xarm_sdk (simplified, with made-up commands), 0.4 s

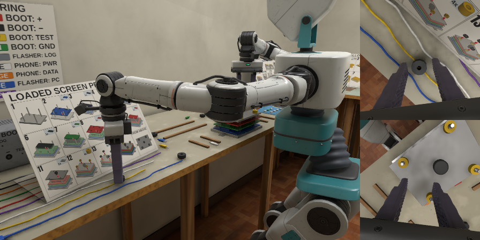R 317 -70 136, 0 0 -100, 82 57 0, 47. L 412 611 25, 0 0 -100, 74 -68 0, 47. Base. Camera -136 1072 390, 56 -78 -28, -82 -58 -1
right.set_servo_cartesian([316.5, -69.9, 136.1, -179.9, -0.3, 125.0])
right.set_gripper_position(312)
left.set_servo_cartesian([412.1, 611.0, 25.3, 180.0, -0.1, 47.4])
left.set_gripper_position(313)
base.move(0.0, 0.0, 0.0)

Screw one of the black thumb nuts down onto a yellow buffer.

right.set_servo_cartesian([439.7, -87.7, 126.5, -179.9, 0.0, 137.1])
left.set_servo_cartesian([412.0, 611.5, 14.0, 179.9, -0.2, 47.5])
left.set_gripper_position(153)
